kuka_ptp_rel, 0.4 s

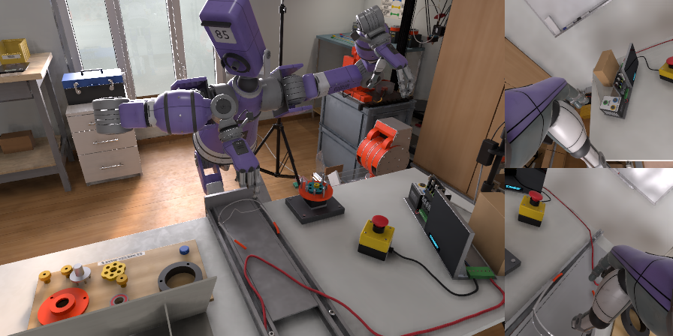R joints 149 60 -99 136 71 -77 74, 460 -150 155, 0 0 -100, 100 10 0, 42, tips 15 8 125, 15 86 126, 6 44 74, -10 40 66. L joints 155 82 -65 119 90 -115 51, 380 372 335, 0 0 -100, -94 -34 0, 96, tips 15 12 123, 21 -106 124, 4 -106 125, -13 -107 122. Torso joints 294. Base. Camera 1212 -469 688, -79 35 -50, 41 91 -1

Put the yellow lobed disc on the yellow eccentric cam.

R: PTP_REL {A1 1.73, A2 15.83, A3 -1.70, A4 -2.56, A5 -2.07, A6 -4.67, A7 -3.86}
R: GRIP(42.0)
L: PTP_REL {A1 0.09, A2 -0.13, A3 0.05, A4 -0.08, A5 0.02, A6 -0.13, A7 0.04}
